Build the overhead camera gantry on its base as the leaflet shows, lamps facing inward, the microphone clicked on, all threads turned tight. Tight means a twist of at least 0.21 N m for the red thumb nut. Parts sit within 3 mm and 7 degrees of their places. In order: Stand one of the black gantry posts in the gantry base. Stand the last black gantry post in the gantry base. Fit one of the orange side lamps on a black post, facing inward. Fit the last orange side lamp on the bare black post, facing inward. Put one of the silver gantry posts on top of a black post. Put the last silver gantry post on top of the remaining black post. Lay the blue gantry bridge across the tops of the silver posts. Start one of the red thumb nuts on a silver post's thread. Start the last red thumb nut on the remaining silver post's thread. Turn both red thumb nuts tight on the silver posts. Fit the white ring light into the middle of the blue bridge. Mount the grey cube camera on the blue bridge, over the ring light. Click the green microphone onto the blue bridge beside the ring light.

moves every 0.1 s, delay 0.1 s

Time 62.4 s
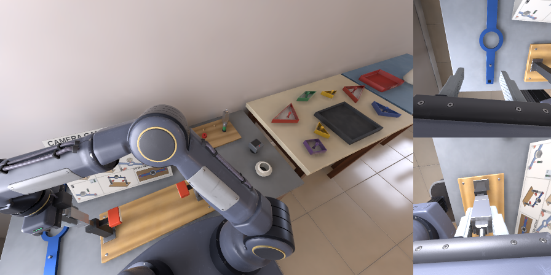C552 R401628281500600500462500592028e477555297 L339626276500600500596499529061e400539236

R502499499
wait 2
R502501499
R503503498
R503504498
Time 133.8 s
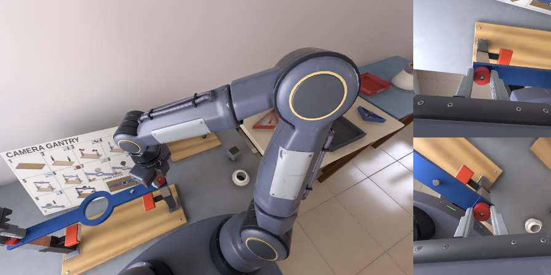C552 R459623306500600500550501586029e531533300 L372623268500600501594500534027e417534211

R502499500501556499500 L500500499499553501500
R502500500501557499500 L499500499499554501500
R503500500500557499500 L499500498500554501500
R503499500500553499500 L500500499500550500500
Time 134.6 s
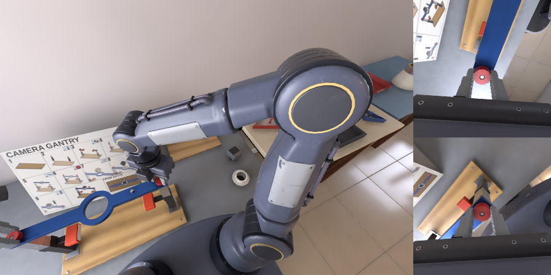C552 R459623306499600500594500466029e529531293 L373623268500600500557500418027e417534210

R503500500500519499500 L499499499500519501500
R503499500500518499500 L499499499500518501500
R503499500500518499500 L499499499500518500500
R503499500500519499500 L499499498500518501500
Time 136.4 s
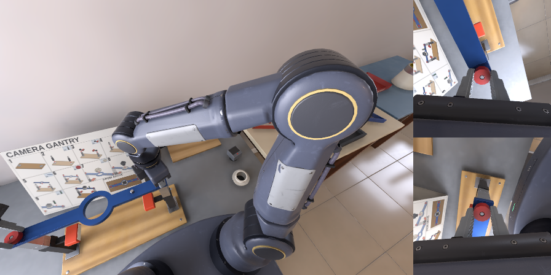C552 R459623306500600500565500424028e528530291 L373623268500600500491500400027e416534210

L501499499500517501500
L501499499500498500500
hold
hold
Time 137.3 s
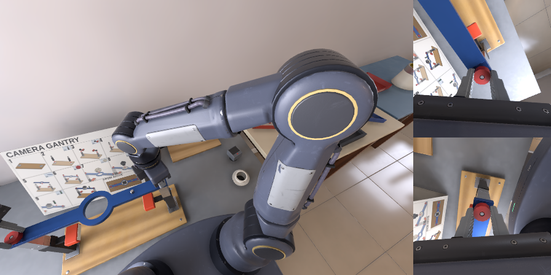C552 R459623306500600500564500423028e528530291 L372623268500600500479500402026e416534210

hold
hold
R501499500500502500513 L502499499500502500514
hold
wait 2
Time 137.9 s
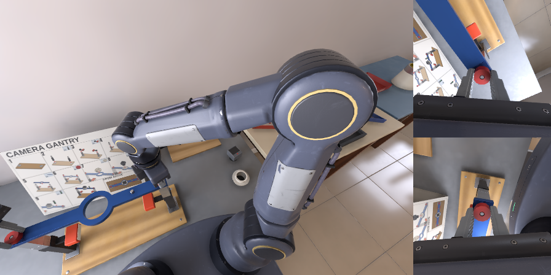C552 R459623306500600500563500422028e528530291 L373623268500600500477500403032e416534210

hold
hold
R502496499 L501496500
R502490499 L501489499
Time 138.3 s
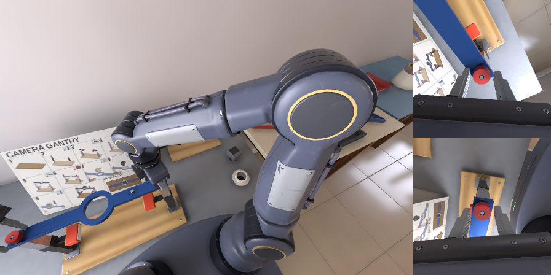C552 R459623306500600500562500421041e528530291 L373623268500600500477500403040e416534210

R510488503500500500540 L500481495500493500500
R525494509500500500540 L498474489500482500500
R539506514500500500540 L498472483500472500500
R547519518500500500540 L497473480500465500500
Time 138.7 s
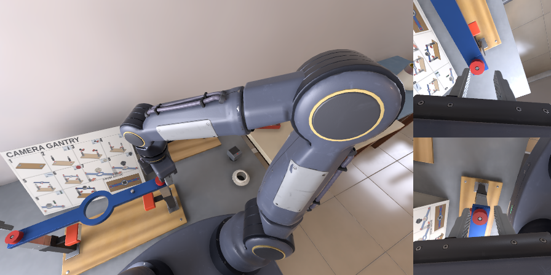C552 R466620309500600500561500421041e534530290 L372614265500600500494500400040e418535206

R551529519500499500540 L496475479500462500500
R550533519500497500500 L496476479500461500500
R548534518500487500500 L497478480499464500500
R548535518501473500500 L497481481499470500500
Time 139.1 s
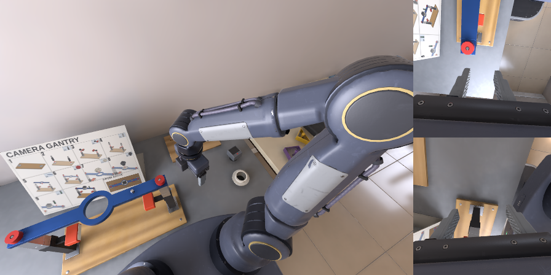C552 R487633317499600500565500424082e546531289 L370603256500600501549500413040e422537199

R548535518501462499500 L497486484500479500500
R548535518501457499500 L498491487500489500500
R547537518500455500500 L499495491500496500500
R547538518500453500500
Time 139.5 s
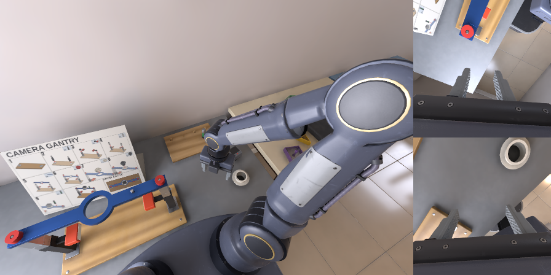C552 R508649325500600500596500471082e549532291 L368598249500600501571500429040e425537196

R545537518501455499500
R544537518501456499500
R539534516500464500500
R533531513500475500500
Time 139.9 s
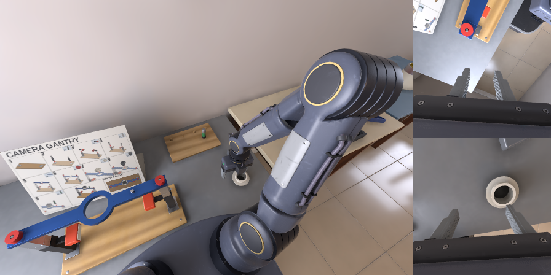C552 R527665332500600500594500535082e547535303 L368598249500600501571500429040e425538195

R523524509501486500500
R512516505501494500500
R506509502
hold
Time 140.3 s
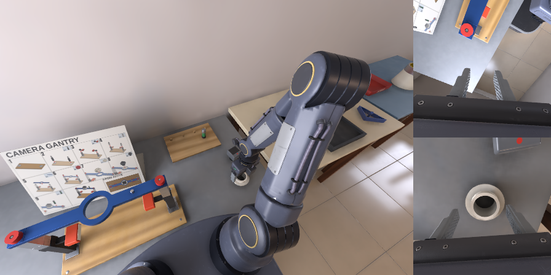C552 R536675336499600500585501552082e548541314 L368598249500600500571500429040e425538195

hold
R500499500
hold
R500503501500500499491
R501508502500499499500
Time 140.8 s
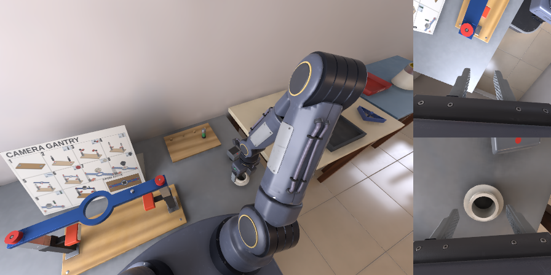C552 R536675336500600500585500552082e548542315 L368598249500600500571500429040e425538195

R501511502
R501512501
R501510501
hold
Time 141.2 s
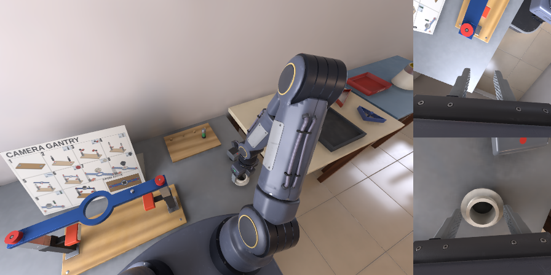C552 R536680337500600500585500553073e545545321 L368598249500600500571500429040e425538195

hold
R500499499
R500500499500500500460
R500500499500500500460
R500500499500500500460
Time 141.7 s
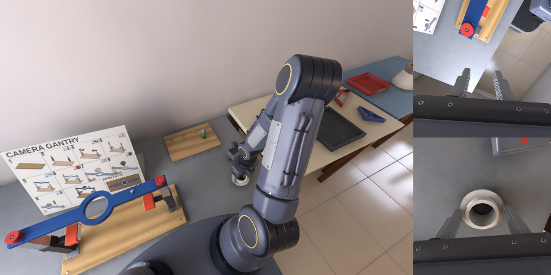C552 R536681337500600500585500553073e545546322 L368598249500600500571500429040e425538195

hold
R501499500500500500460
R501499500500500500490
R500499500501500500490
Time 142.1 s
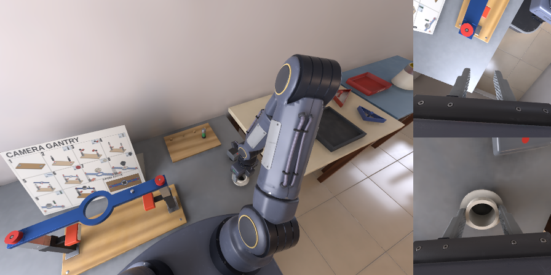C552 R536681337501600500585500553055e545546322 L368598249500600500571500429040e425538195

R500500499501500500490
R501500499500500500500
hold
hold
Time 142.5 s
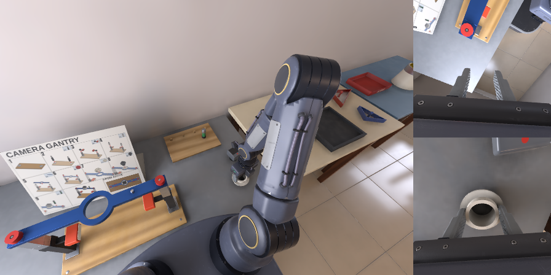C552 R536681337501600500585499553055e544546322 L368598249500600500571500429040e425538195

R500499499
hold
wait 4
R500500500
hold
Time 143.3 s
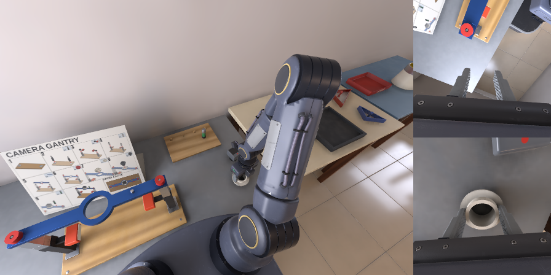C552 R536681337501600500585499553055e544546322 L368598249500600500571500429040e425538195

hold
R500500500
hold
R500499500
R500493499
R500484499
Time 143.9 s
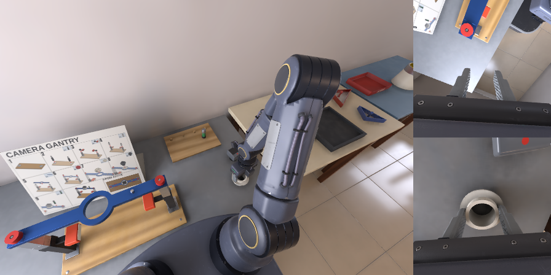C552 R536681337501600500585499553055e544546322 L368598249500600500571500429040e425538195

R496471498
R492459496500499500500
R485451492500496500500
R478446490500495500500
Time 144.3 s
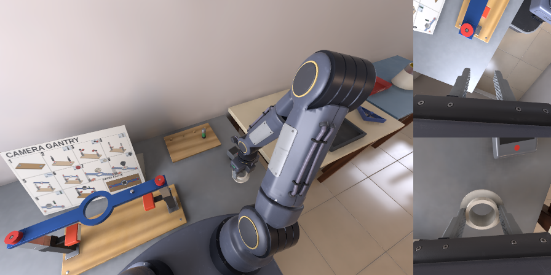C552 R534669336501600500585499553055e549539309 L368598249500600500571500429040e425538195

R472447488499494500500
R469450487499493500500
R465453485500492500500
R462455484500493501500
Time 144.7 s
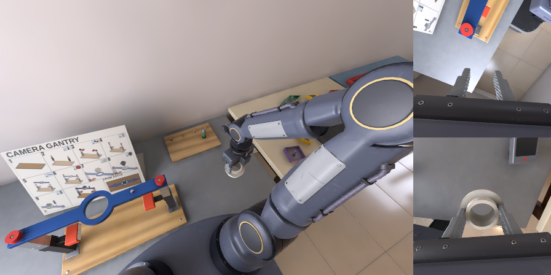C552 R523646332501600500579499561055e557533288 L368598249500600500571500429040e425538195

R460458483499493501500
R457459482499493500500
R454463481499493500500
R452465481500492500500
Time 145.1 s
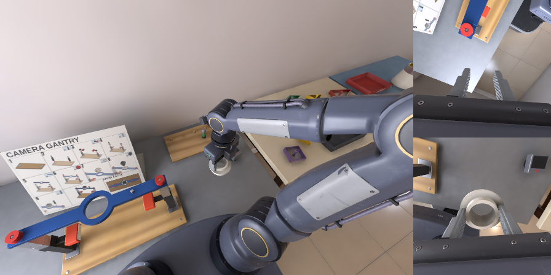C552 R505628325501600501572499569055e560533282 L368598249500600500571500429040e425538195

R451468480500492501500
R451472479499493501500
R449475479499494500500
R447478478500494500500
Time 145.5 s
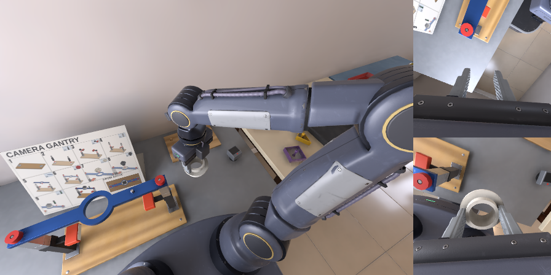C552 R484614316501600500564499577055e554532288 L368598249500600500571500429040e425538195

R446482477500495501500
R446485477
R446490477
R445494477
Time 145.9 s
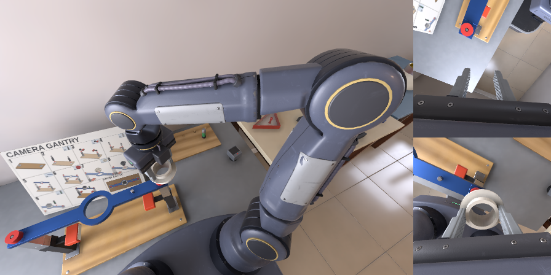C552 R461605306501600500559499581055e537532296 L368598249500600500571500429040e425538195

R445499476
R446503477
R447509478
R450514479
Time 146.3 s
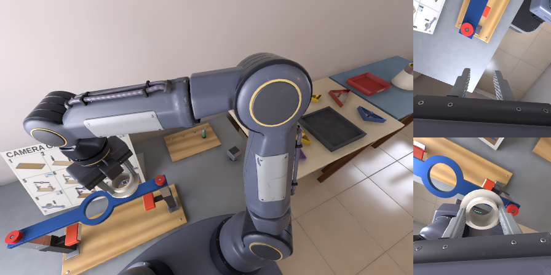C552 R437605296501600500559499581055e514535299 L368598249500600500571500429040e426538195

R459517482
R469517487
R482514493
R491510497
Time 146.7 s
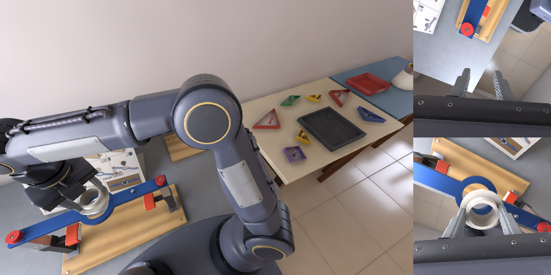C552 R418612288501600500559499581055e495541297 L368598249500600500571500429040e426538195

R498505498
hold
hold
hold
